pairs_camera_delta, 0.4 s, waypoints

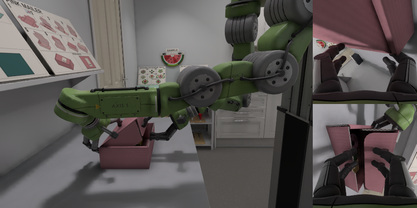R -25 91 702, -88 45 15, -47 -86 -17, 37, tips 18 -26 146, 18 27 147, -18 24 147, -18 -26 146. L -182 111 709, 8 43 90, -53 78 -33, 97, tips 19 57 147, 18 -56 147, -18 -58 147, -18 57 147. Base. Camera 1215, -4 -98 -22

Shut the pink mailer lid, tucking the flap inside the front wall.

R: position x=+15 y=+24 z=+5 rotation rx=-0.8 ry=+2.7 rz=-9.2 grip=-1 thumb thumb_x=+0 thumb_y=+0 thumb_z=+0 index index_x=+0 index_y=-1 index_z=+0 middle middle_x=+0 middle_y=+1 middle_z=+0 ring ring_x=+0 ring_y=+0 ring_z=+0 | L: position x=+10 y=+4 z=-1 rotation rx=+0.9 ry=+4.1 rz=+8.5 grip=+2 thumb thumb_x=+0 thumb_y=+0 thumb_z=+0 index index_x=+0 index_y=-1 index_z=+0 middle middle_x=+0 middle_y=-1 middle_z=+0 ring ring_x=+0 ring_y=+0 ring_z=+0 | base forward=+0 left=+0 turn_left=+0.0
